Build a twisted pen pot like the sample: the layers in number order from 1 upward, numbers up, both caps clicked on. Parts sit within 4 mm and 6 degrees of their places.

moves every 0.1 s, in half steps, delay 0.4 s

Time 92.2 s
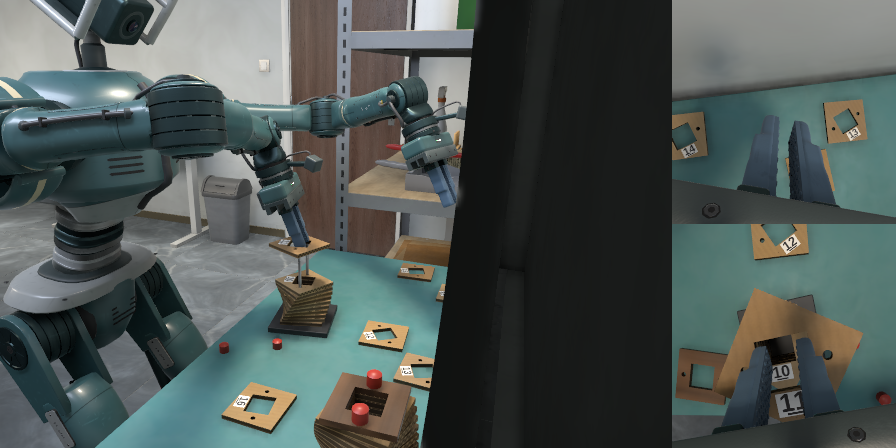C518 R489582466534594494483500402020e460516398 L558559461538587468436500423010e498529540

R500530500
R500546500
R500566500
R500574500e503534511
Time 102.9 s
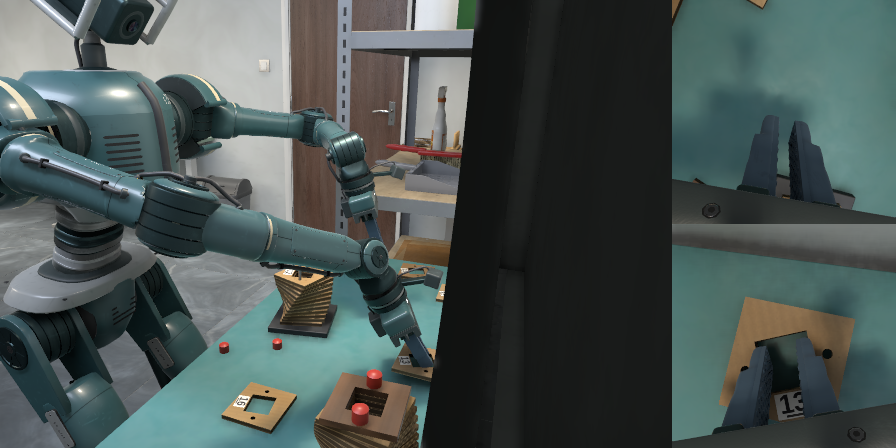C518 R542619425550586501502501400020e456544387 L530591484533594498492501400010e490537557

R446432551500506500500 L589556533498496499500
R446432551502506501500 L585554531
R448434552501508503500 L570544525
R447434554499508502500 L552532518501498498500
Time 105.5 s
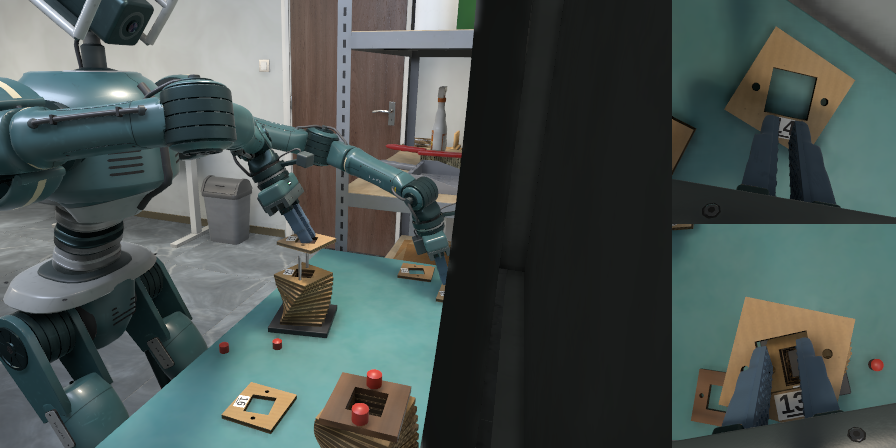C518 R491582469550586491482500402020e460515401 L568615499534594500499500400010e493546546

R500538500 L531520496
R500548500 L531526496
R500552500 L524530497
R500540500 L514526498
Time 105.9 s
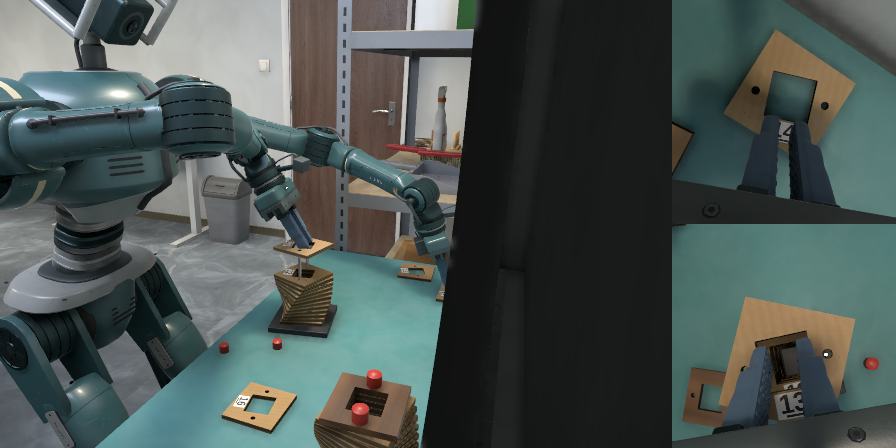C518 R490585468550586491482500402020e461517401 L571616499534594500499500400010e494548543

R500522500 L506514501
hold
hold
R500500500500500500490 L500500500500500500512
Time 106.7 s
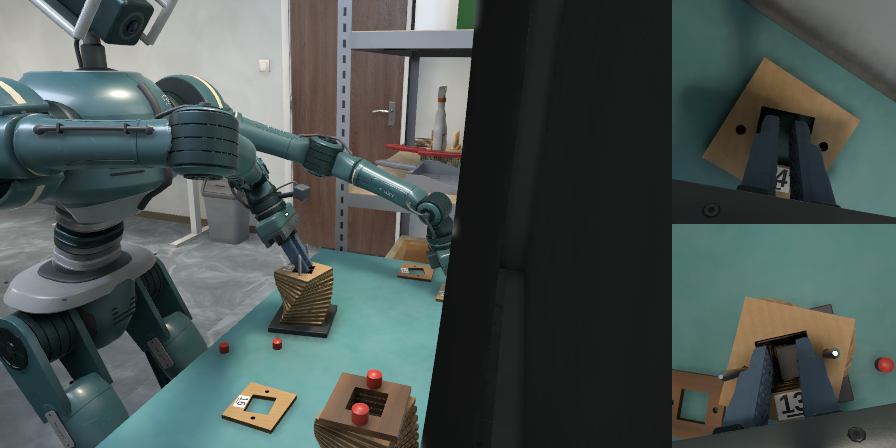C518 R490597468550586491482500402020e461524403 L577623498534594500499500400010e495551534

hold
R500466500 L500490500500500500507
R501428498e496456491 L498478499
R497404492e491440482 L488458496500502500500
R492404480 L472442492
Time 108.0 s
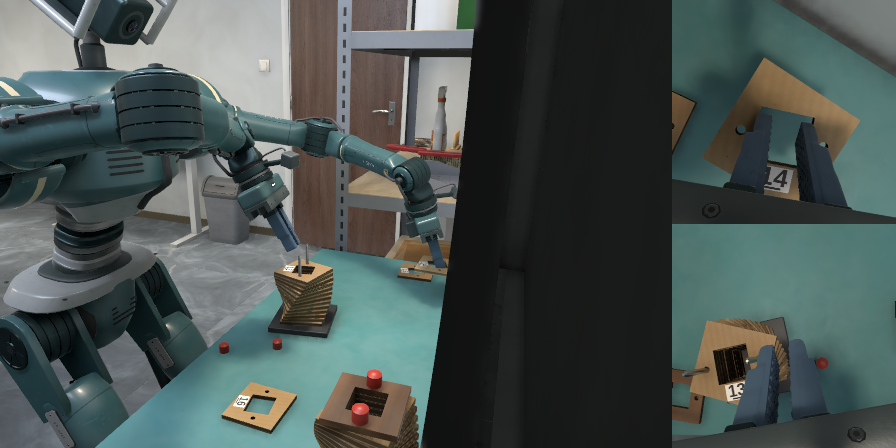C518 R484581447545589491481500402010e454514379 L559600493535594498495500400020e492540552

R475566415501502507500e447528434 L415454476499504502500
R475564415501502507500 L410462473500506500500
R473566414503500508500 L405472475502506501500
R474562416501500507500 L403480474501504503500
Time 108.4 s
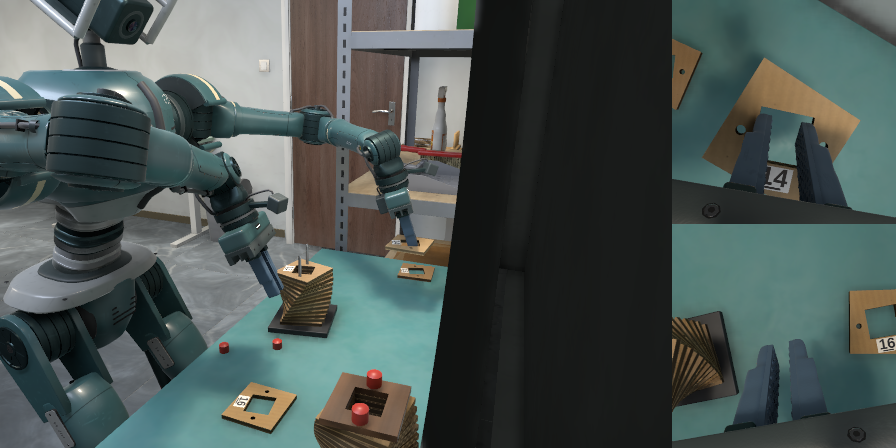C518 R477595427540592493481500402010e444520361 L542586489534594497491500400020e490534558

R480552431500500504500 L401490473499504502500
R486538450e463510476 L399498472499504502500
R492520473 L399504472501504503500
R498504490499502502500 L405504475501504503503e518500466
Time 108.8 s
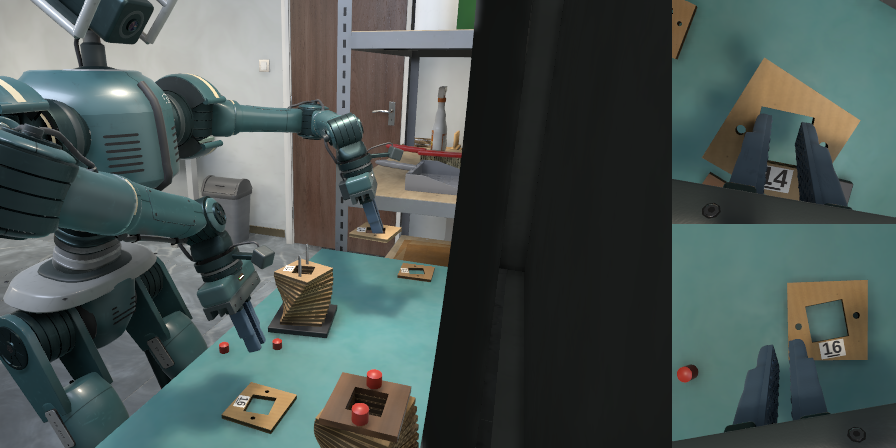C518 R472609409535594494481500402010e430526348 L522580484534594496488500401020e489533560

L423504480
R502500501500500500500 L445502485
L471502491
L492502498500502500500
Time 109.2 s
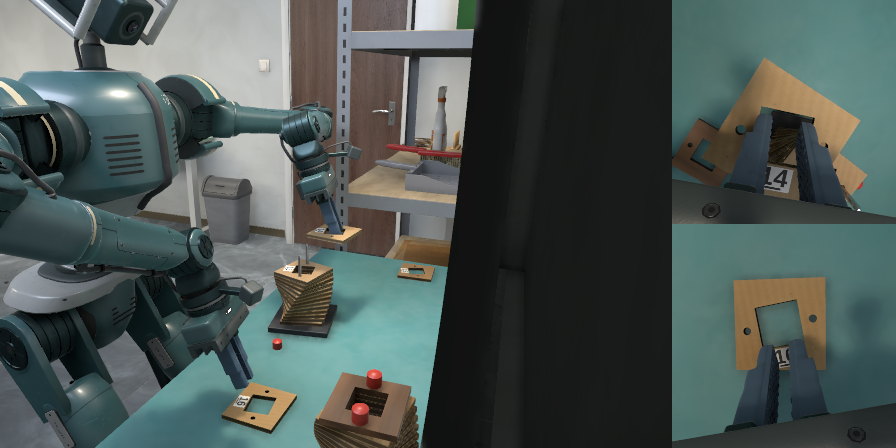C518 R470615402534594494481500402010e424528345 L503580478534594495485500401020e490534557

hold
L500500500
hold
hold
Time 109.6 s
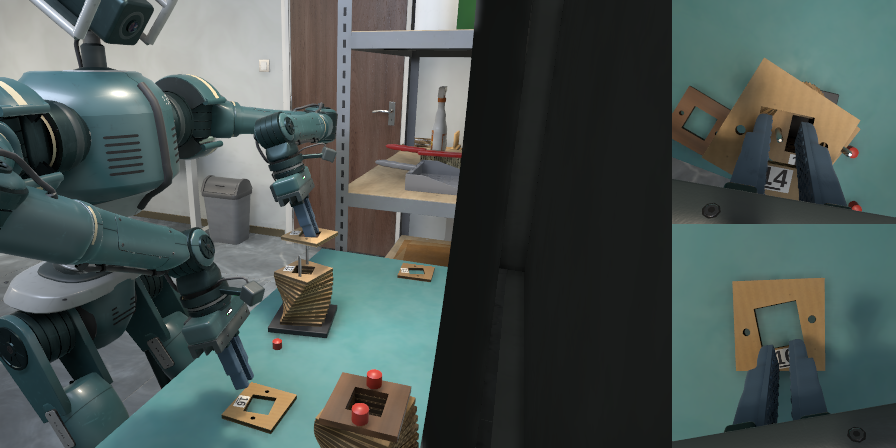C518 R470615402534594493481500402010e425528345 L493580476534594495484500401020e493534552

hold
L496502487500500500507
L491504470
L487506464503498499500
L488508467
L492510480
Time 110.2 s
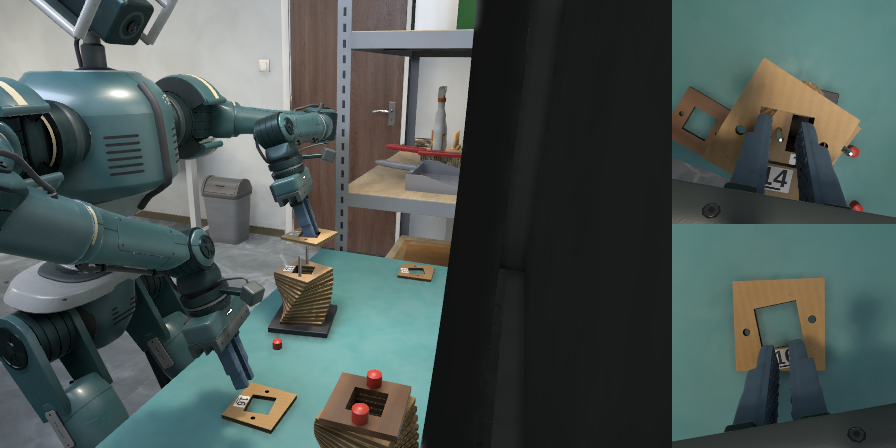C518 R470615402534594493481500402010e425528345 L493580476534594494483500401020e494534550

L497510494
L500512500
L500518500
L500532500
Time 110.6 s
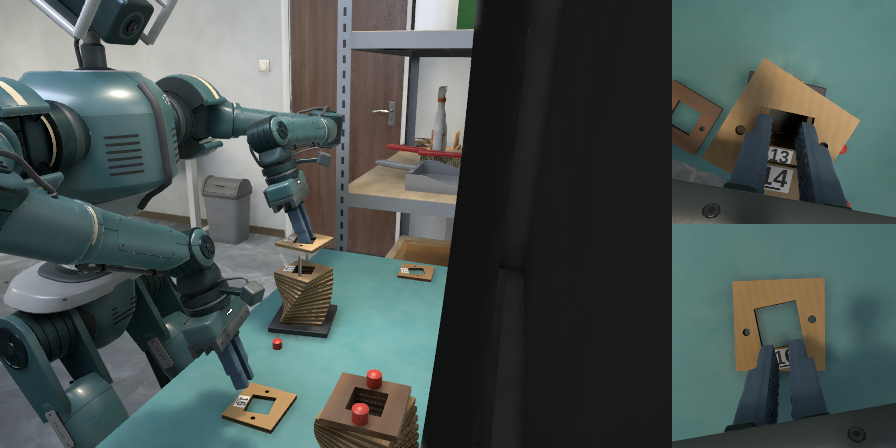C518 R470615402534594493481500402010e425528345 L490582468534594496484501401020e497536541

L500542500
L500542500
L500534500
L500522500
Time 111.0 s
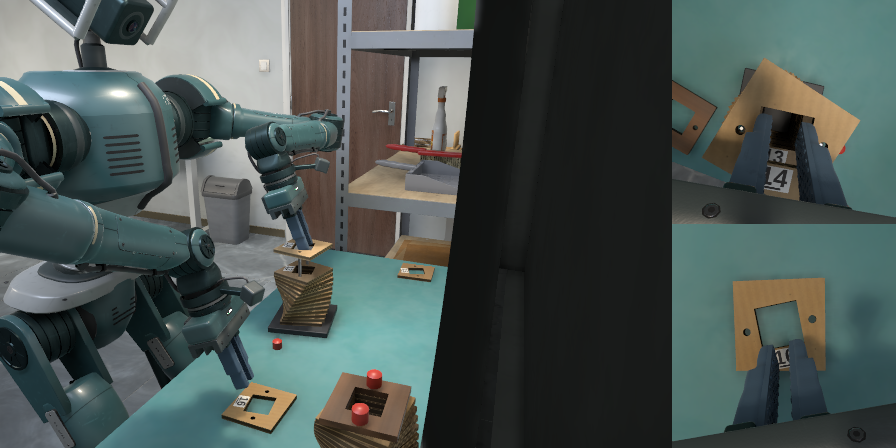C518 R470615402534594493481500402010e425528345 L490585468534594496484501401020e497538541

L500510500
hold
hold
L500500500500500500490
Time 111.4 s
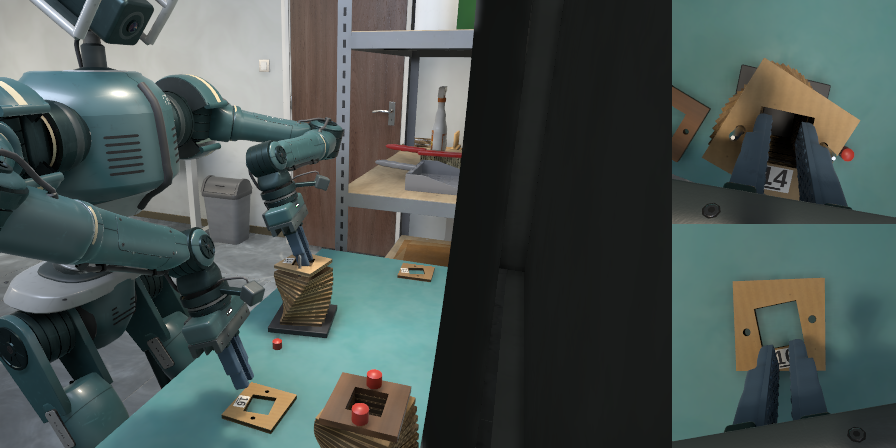C518 R470615402534594493481500402010e425528345 L490594468534594496484501401020e496542542

hold
hold
hold
hold
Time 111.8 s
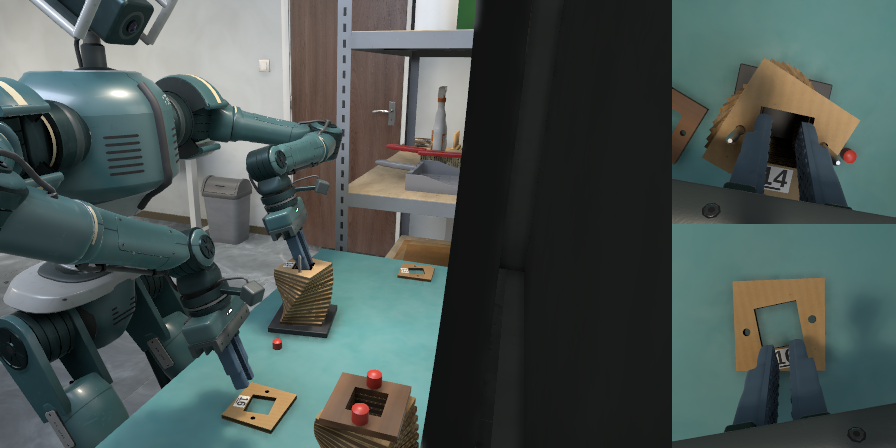C518 R470615402534594493481500402010e425528345 L490594468534594496484501401020e496543542

hold
L500466500
L500430500e508462497
L500408500e509446491
L504404505500498500500e507432499
L524432524e494438533
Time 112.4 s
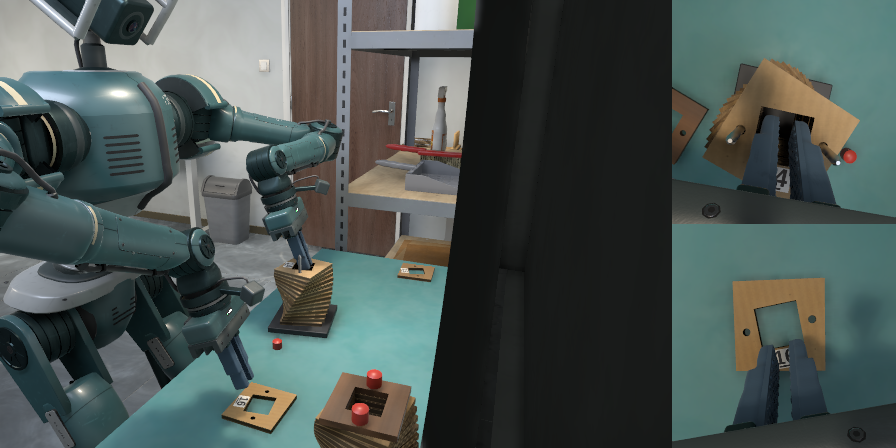C518 R470615402534594493481500402010e425528345 L490594468534594496484501401010e496543542

L546470546500496500500e477464565
L560510563
L566538568500496500500
L566550568500496500500
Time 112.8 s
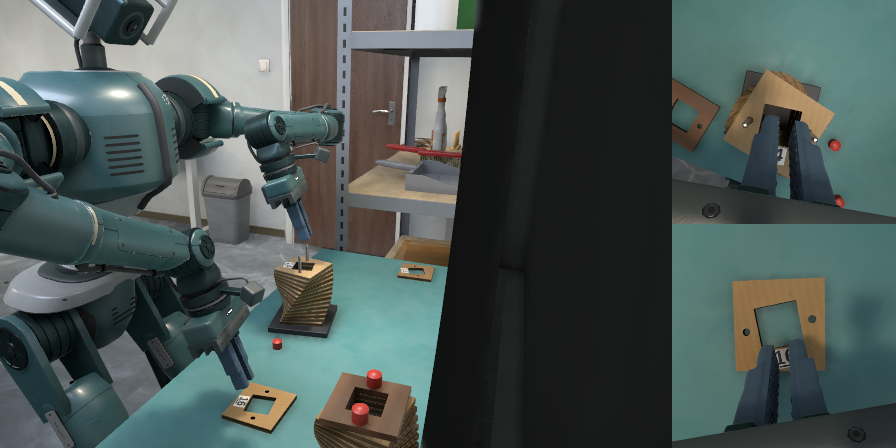C518 R470615402533594493481500402010e425528345 L490576469534594496485501401010e497532541

L566552568500496500500
L565552570500496500500
L565554570500496500500
L565552570500496500500
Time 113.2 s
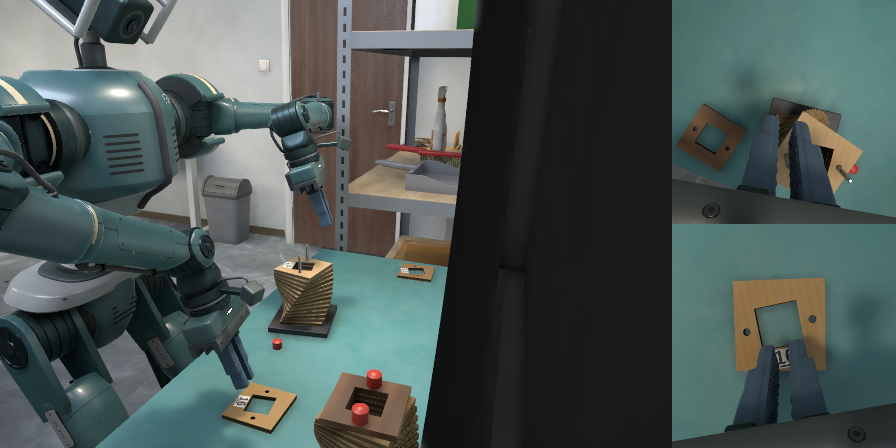C518 R470615402534594493481500402010e425527345 L504578483534594497488501401010e488530561

L565552570500496500500
L564552567498496499500
L566554568499496497500
L566552568501496498500
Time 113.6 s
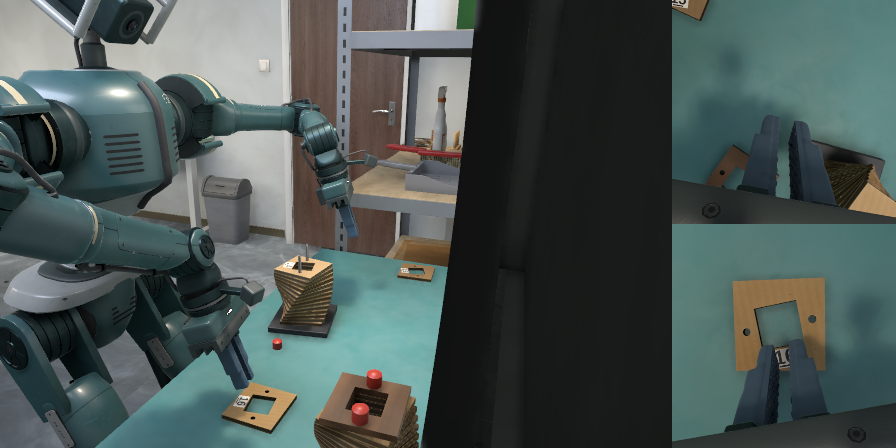C518 R470615402534594493481500402010e425527345 L516588496534594497490501400010e481532570

L565552570500496500500
L564550567500496500500
L562550566500496500500
L551540554
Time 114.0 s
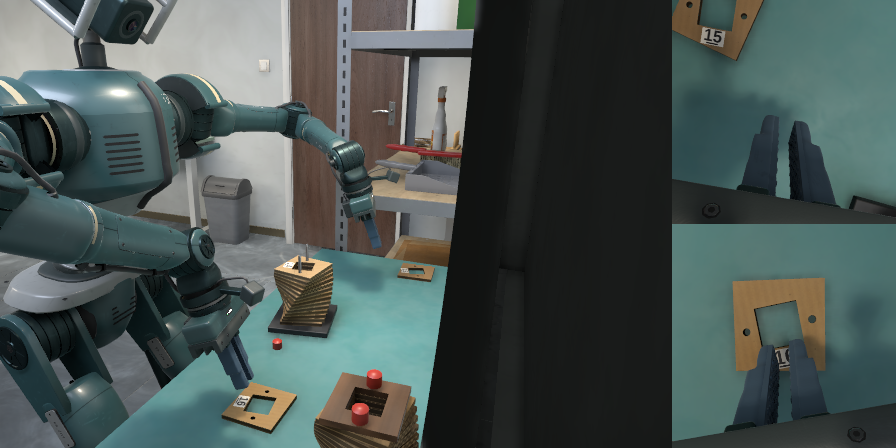C518 R470615402534594493481500402010e425527345 L533601513534594498494500400010e474535577

L536528539
L519514519
hold
L501500498
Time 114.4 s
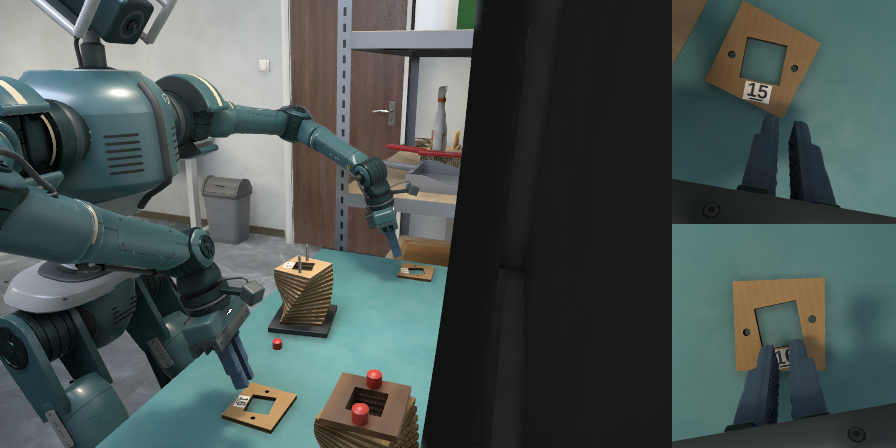C518 R470615402534594493481500402010e425527345 L546612528533594499496500400010e475537576

hold
L503502499
L510508498
L520514497
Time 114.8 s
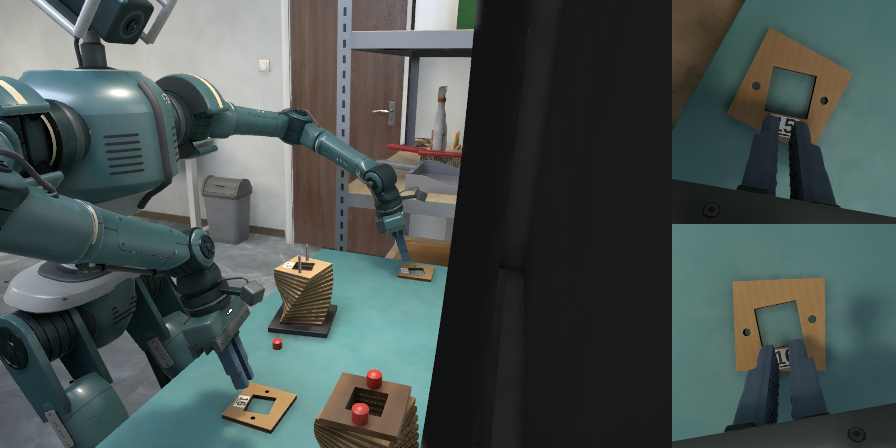C518 R470615402534594493481500402010e425527345 L550615531534594499496500400010e475538575

L529520497
L533524497
L529530497
L519532499
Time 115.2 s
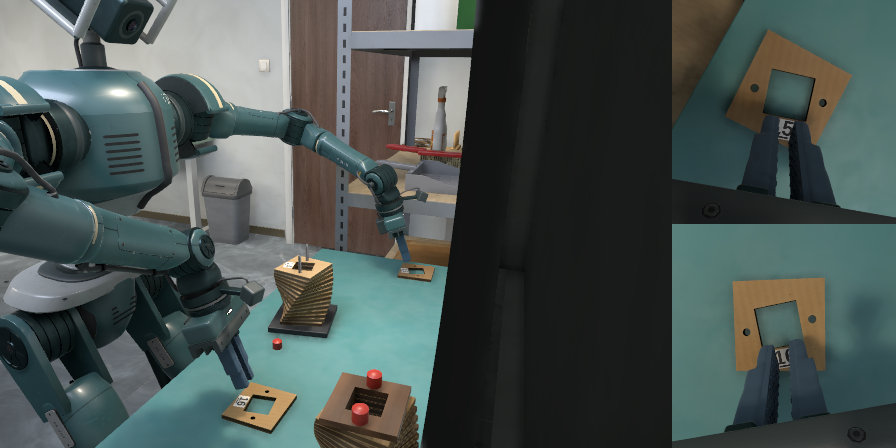C518 R470615402534594493481500402010e425527345 L551616531534594499496500400010e477539574

L509520500
L504508500501500498512
hold
hold
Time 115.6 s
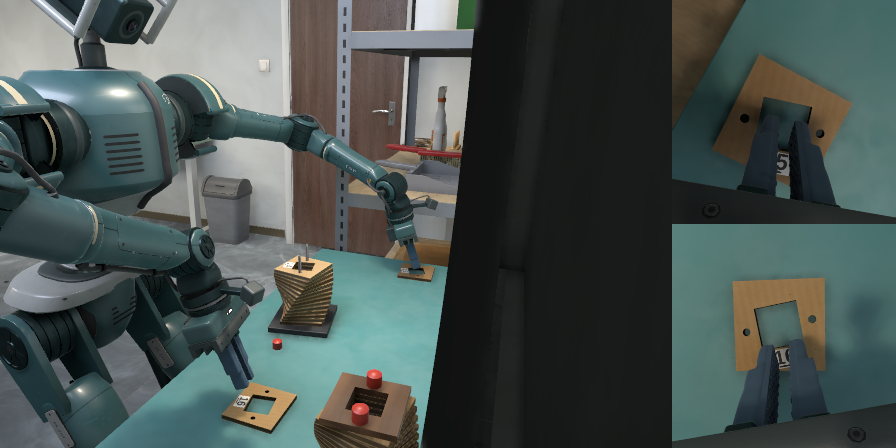C518 R470615402534594493481500402010e425527345 L557621530534594499496500400010e480542569

hold
L500498500500498500507
L500490500
L496478498
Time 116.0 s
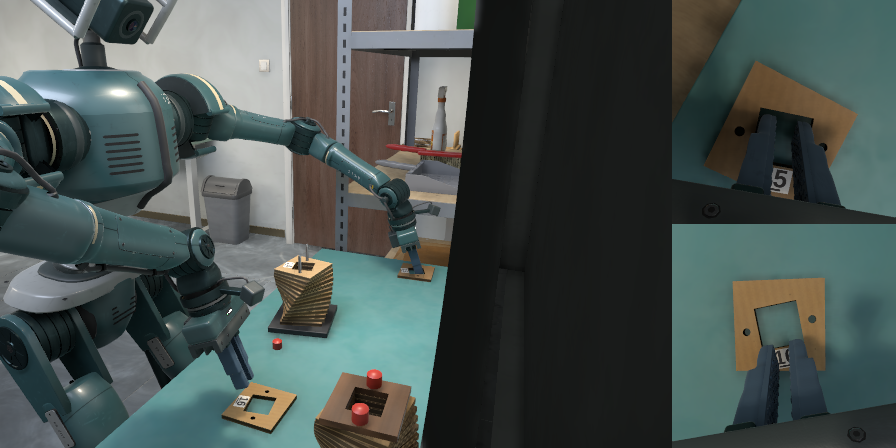C518 R470615402534594493481500402010e425527345 L559623530534594499496500400020e481543568

L489460492500502500500
L477444479e490472520
L460434464500502500500e485466524
L447434454499504502500
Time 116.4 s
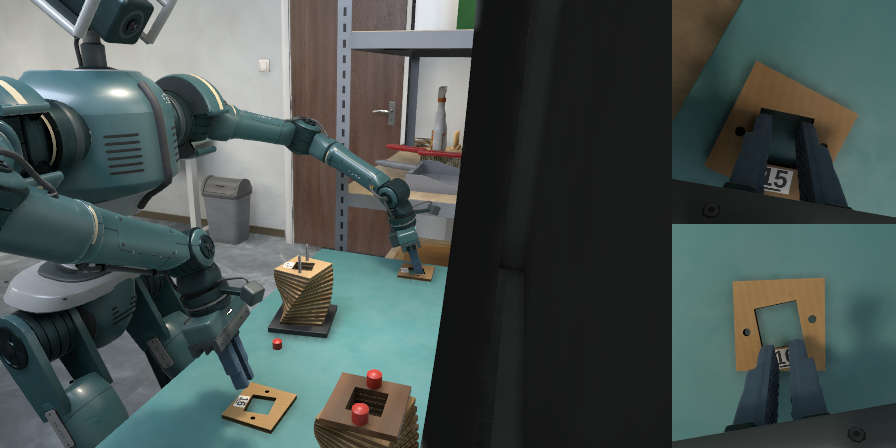C518 R470615402534594493481500402010e425527345 L559623530534594499497500400020e481543568

L440436451499504502500
L437438447500504500500
L436440446500504500500
L436438446500504500500
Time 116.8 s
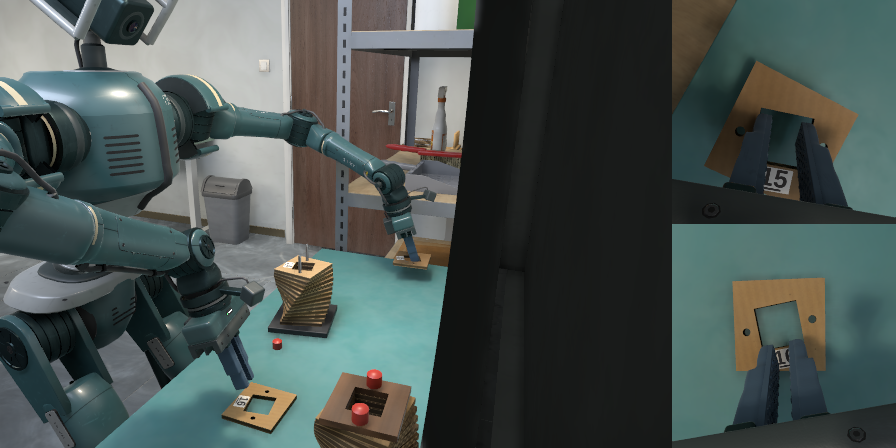C518 R470615402534594493481500402010e425528345 L552610525535594499496500400020e478536573

L437440447499504502500
L438440445499504502500
L437440444499504502500
L436440446500504500500
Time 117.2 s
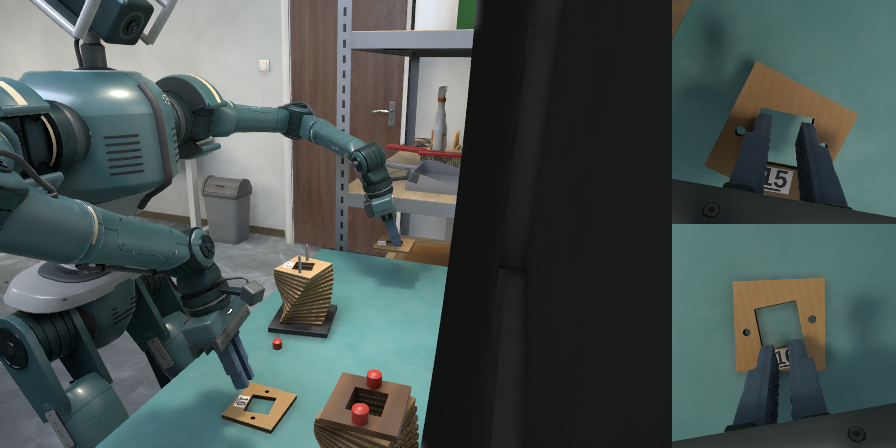C518 R470615402534594493481500402010e425528345 L538596513535594498492500400020e476533575

L432448444500504500500
L429458441499504502500e530484468
L427474437499504502500
L425488436502504501500
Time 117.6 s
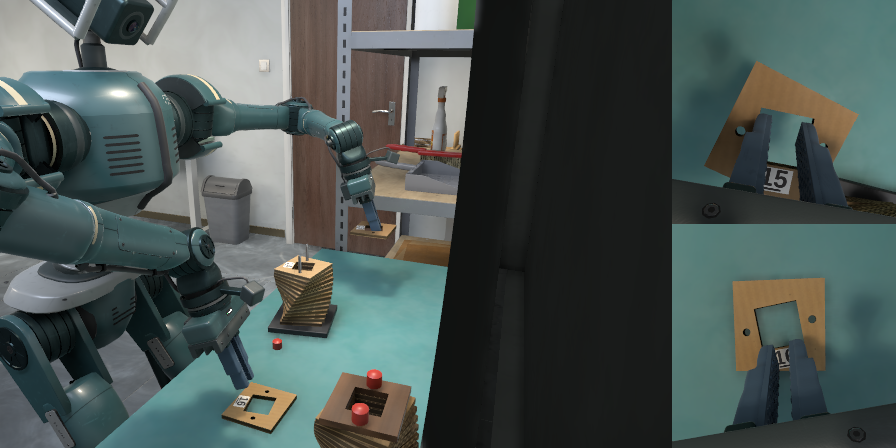C518 R470615402534594493481500402010e425528345 L526584503534594496490500401020e477531574

L423506435500504500500
L428522440499504502503
L443528454
L459524467
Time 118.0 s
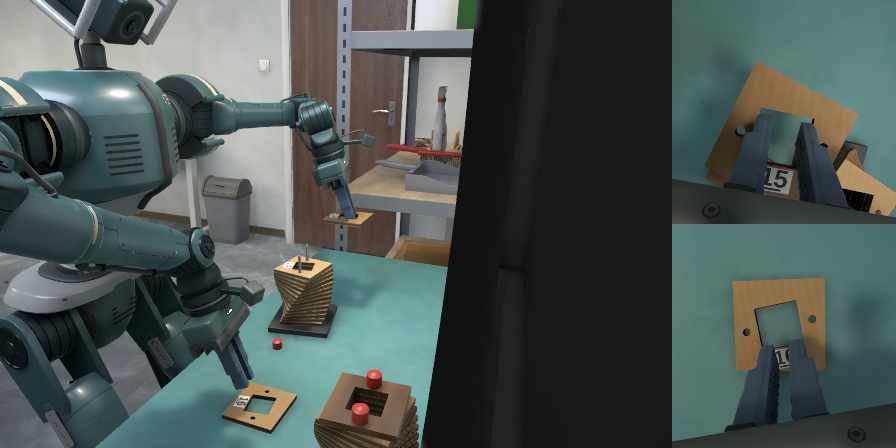C518 R470615402534594493481500402010e425528345 L508575489534594495486500401020e486529564

L480514483
L494504495
hold
hold
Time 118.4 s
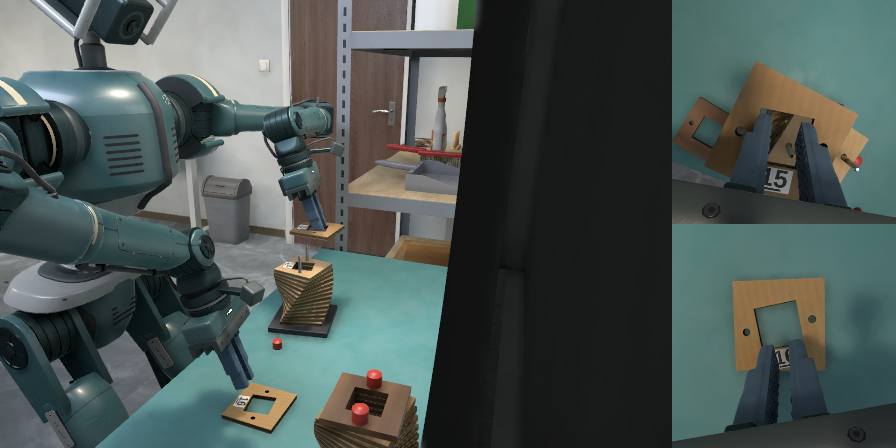C518 R470615402534594493481500402010e425528345 L495579477534594495484500401020e493532552

hold
hold
L496502487500502500506
L490506472
L487508464502500501500e519496451
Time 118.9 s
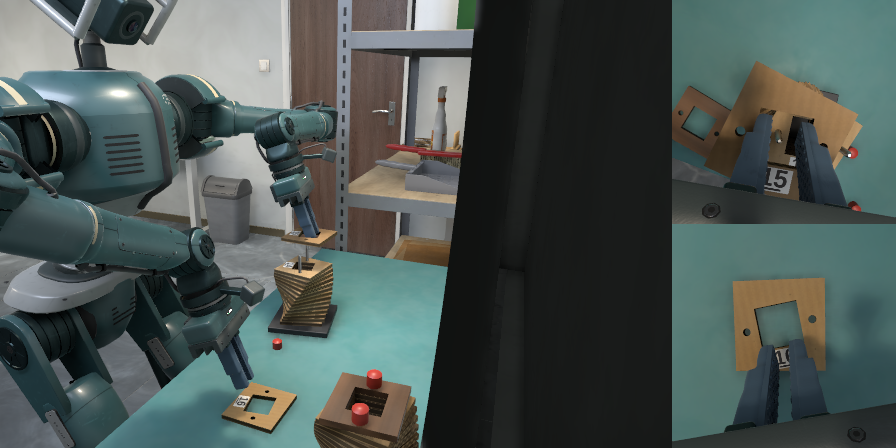C518 R470615402534594493481500402010e425528345 L493580476534594495484500401020e493533551

R500502500 L488506467502500501500e516496452
R507508499 L493506478
R516518499500502500500 L498510495
R522528500 L500514500500500500500
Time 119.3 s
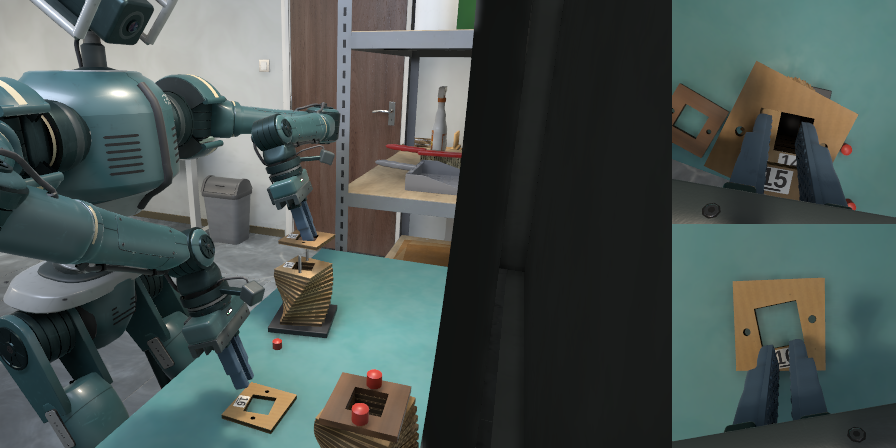C518 R470615402534594493481500402010e425528345 L491581471533594495484500401020e496533545

R524532501500502500500 L500520500
R523534499 L500538500
R519532499 L499552502
R510520498 L500538500
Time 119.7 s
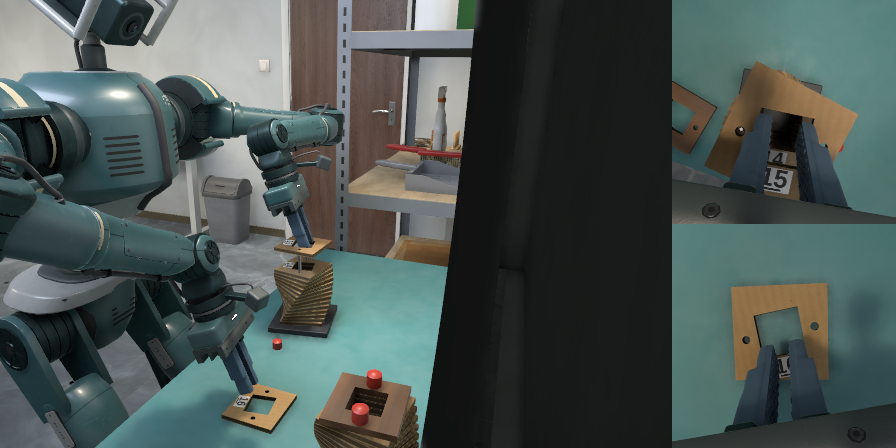C518 R473618402533594493480500402010e427530346 L490583468533594495483501401020e497534542

R503508499 L500516500
hold
hold
R500498500500500500512 L500500500500500500490
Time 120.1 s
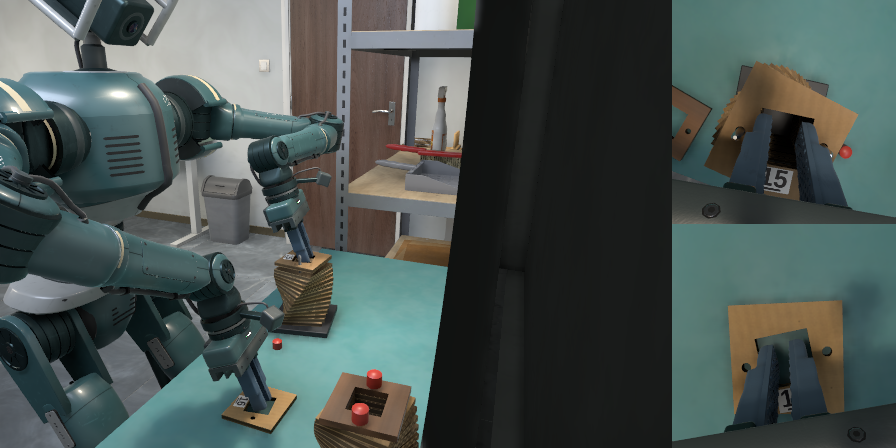C518 R477625401533594493479500402010e429534348 L490592468533594495483501401020e496539542

hold
R500500500
hold
hold
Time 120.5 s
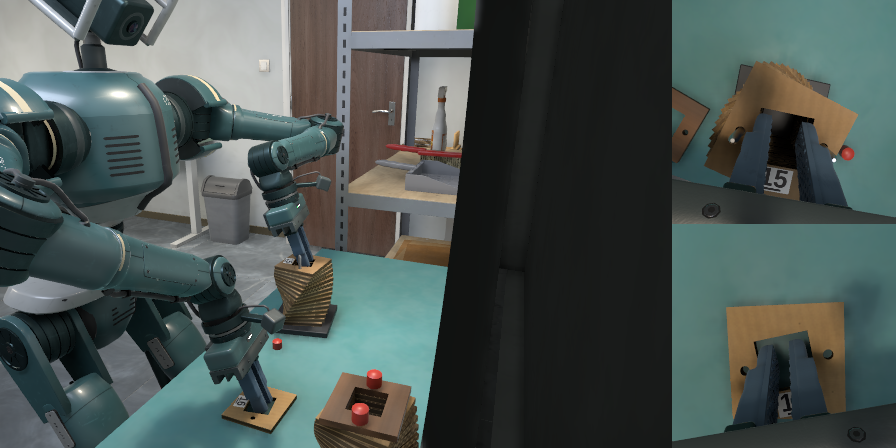C518 R477625401533594493479500402015e429534348 L490592468533594495483501401014e496539542

hold
R500490500500500500507e502490501 L500466500
R499478502e501478498 L504436500500502500500
R502458513 L518426505499510497500
R505440525 L530436511497518496500
R508426545 L542452515494526495500
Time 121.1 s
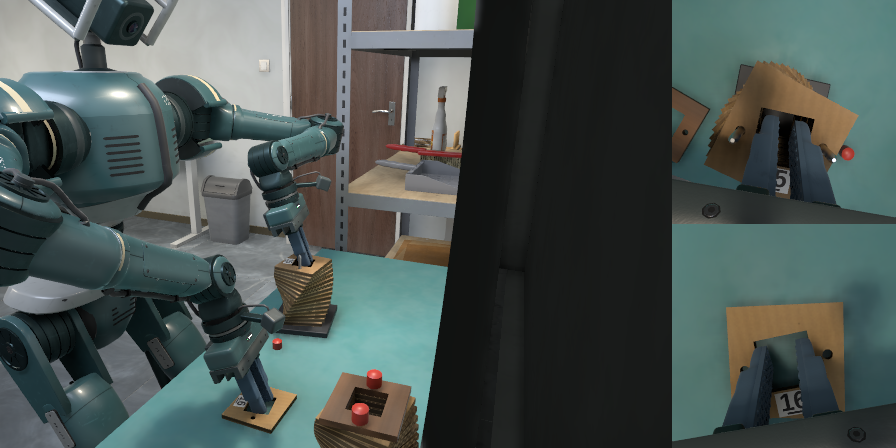C518 R477624401533594493479500402020e429533348 L490590468533594495483501401010e497538542

R512422560e535460527 L548466516495532493500
R512422567500498500500e541456535 L548478516495534493500
R513424570e543456543 L546482515492536494500
R514426568 L544486514492534494500
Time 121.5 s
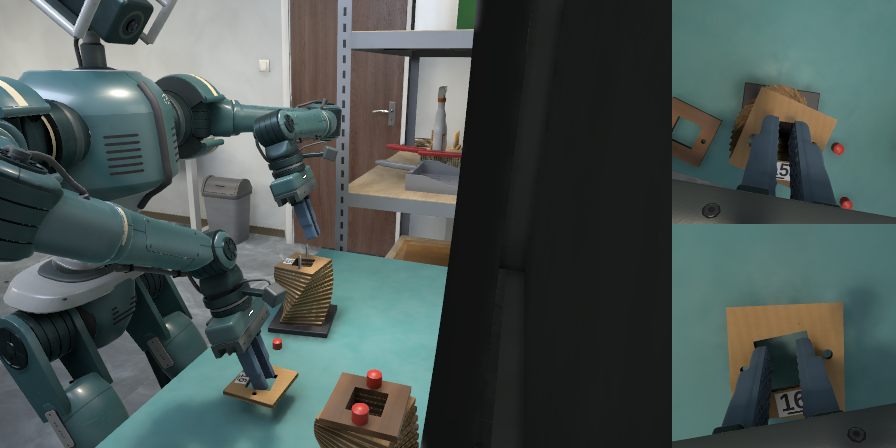C518 R478612407533594493479500402020e431527349 L496576470535593489471499404010e494530549

R515424571500498500500 L544488514495534493500
R515426571 L544490514495536493500
R514430573 L544490514493536492500
R515438580500498500500e537464567 L544494516493534492500
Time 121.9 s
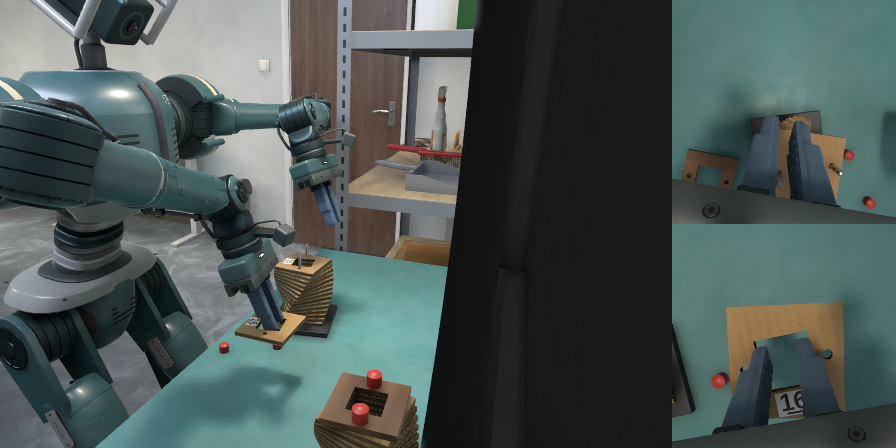C518 R480597420534594493480500402020e438520356 L505572473535591477450497413010e489529559

R517454588e539470577 L544498516495534493500
R519480593 L544502516495536493500
R517506592500498500503 L545508517494536495500
R513522574 L549516519493534492500
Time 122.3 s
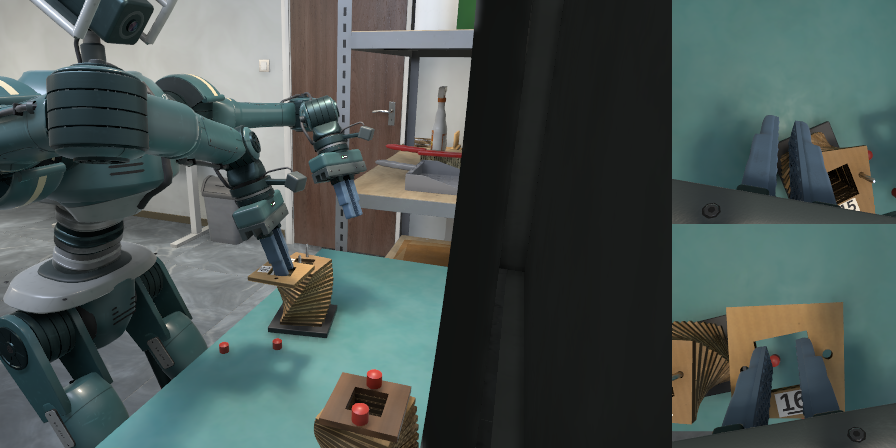C518 R484580438534594494481500402020e448510371 L516570477531587462427497432010e481529570

R510524550 L549522519493532492500
R506516523 L541526517496526495500
L534526513497518496500
L519516507
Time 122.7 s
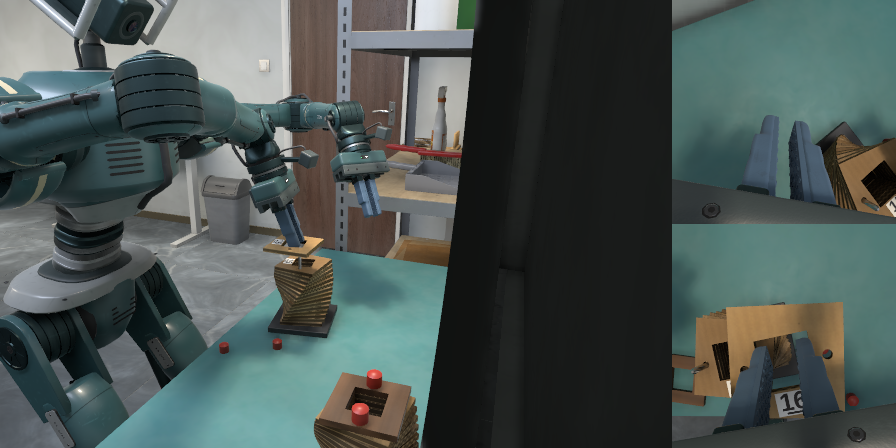C518 R487579457533594493482499402020e457510389 L526571480524584451412498453010e478531574

hold
R500500500 L500500500
hold
R501500503500500500507 L497502501
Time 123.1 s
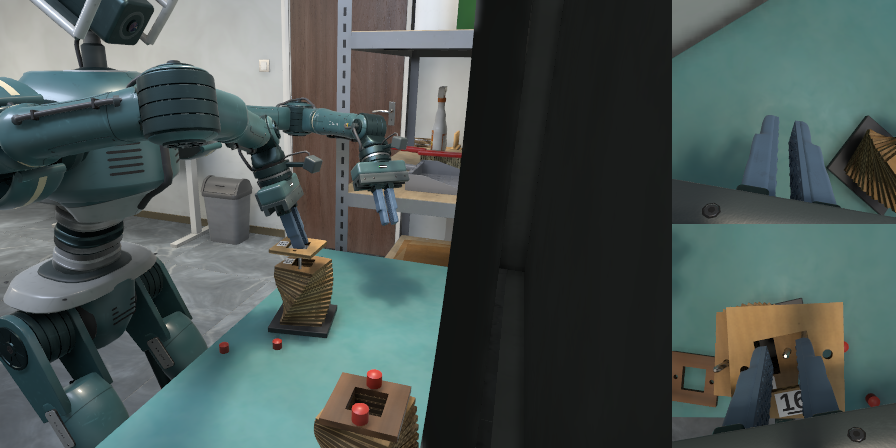C518 R488581460534594494482500402020e458511392 L533576483519582446406500466010e478533574

R503502515 L485512508498506499500
R506504528 L470526518496514500500
R508504536 L456538529495524502500
R509504534 L447546533493530501500
R505508521 L444548534491532500500
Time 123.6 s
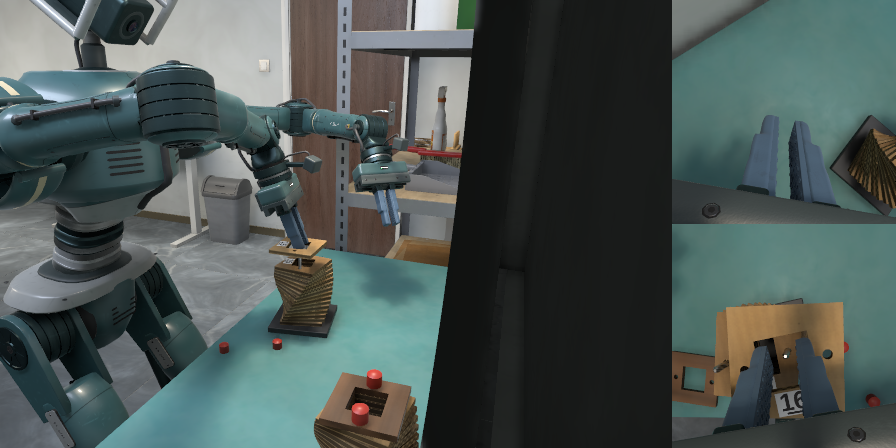C518 R488581461534594494482500402020e458512393 L533577484519582446406500466010e477533575

R501512507 L444548534491534500500
R500514500 L446544530493534501500
R500518500 L448544531492534503500
R500528500 L449544532492534503500
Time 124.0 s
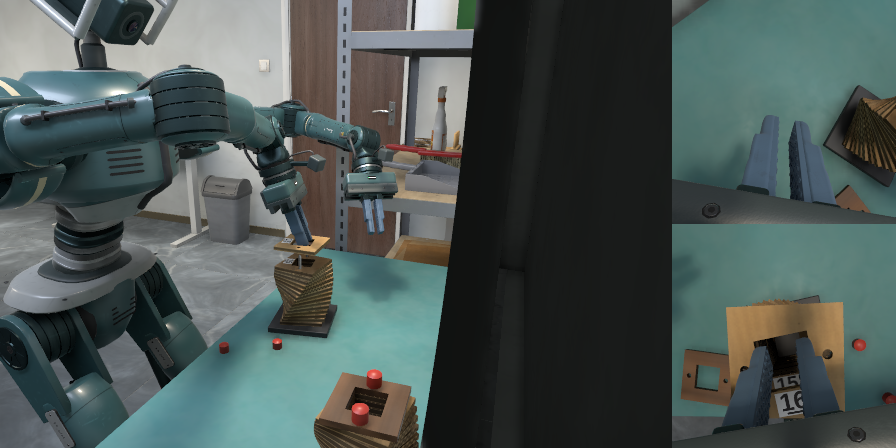C518 R490582468534594494482500402020e460513399 L523585490509579439401499484010e469534581

R500538500 L447544533491536500500
R500530500 L444544534491536500500
R500512500 L446544535493534501500
R500504500 L442548537493534501500
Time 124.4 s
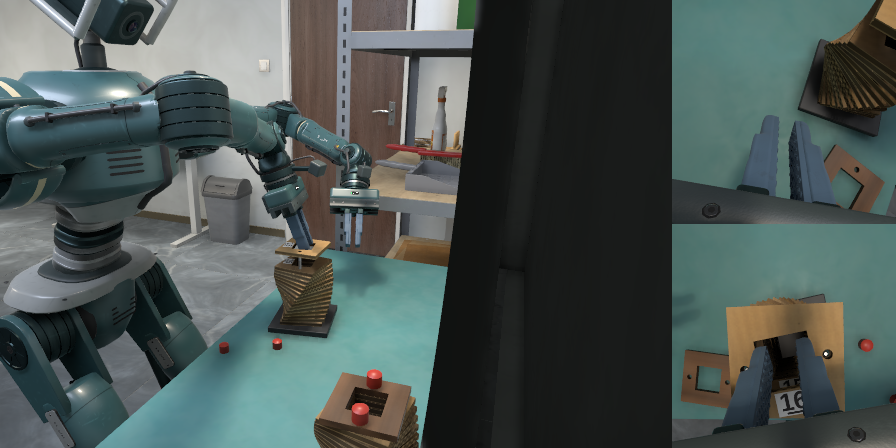C518 R490586468534594494482500402020e460516400 L511595497492575434400497509010e464534584

L441552539493532501500
L450544535493524501500
L464532526496512500500
L479518514500506500500
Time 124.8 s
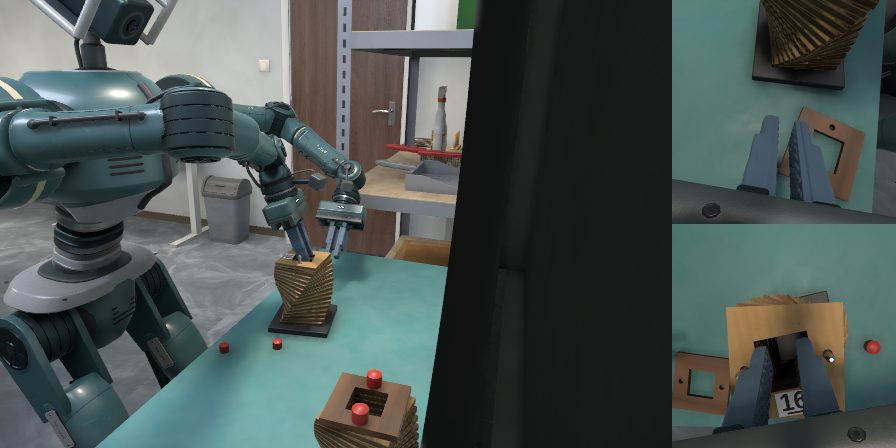C518 R490591468534594494482500402020e461518400 L499605504475571434406499535010e461535586

hold
hold
R500500500500500500490 L500500500
L500500500
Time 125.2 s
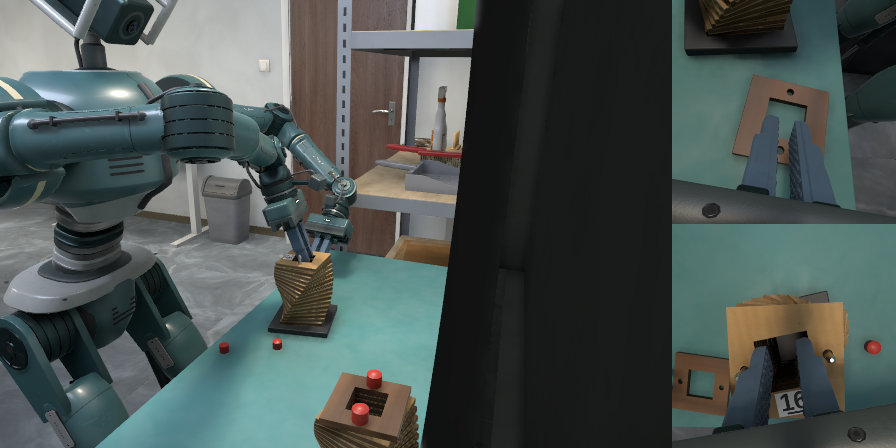C518 R490591468534594494482500402020e461518400 L489614511465568436412500548010e460536587

hold
hold
hold
hold
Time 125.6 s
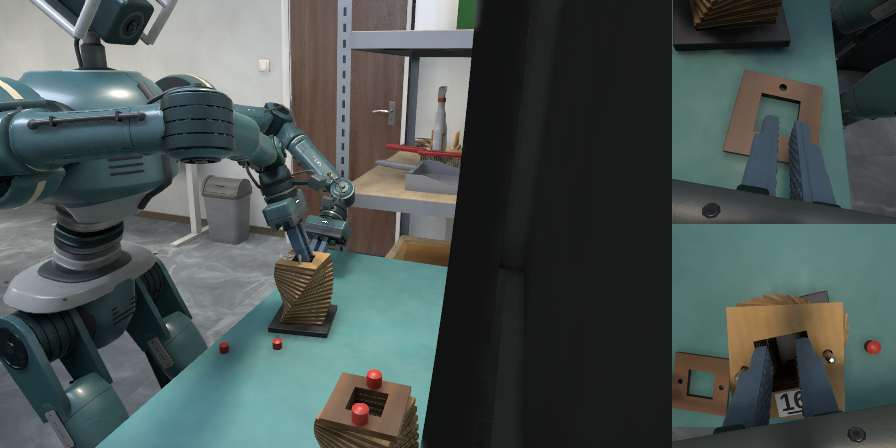C518 R490591468534594494482500402015e461518400 L489614511465568436413500549010e460536586

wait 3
Le492508503
hold
Le489514503
hold
Le489514503
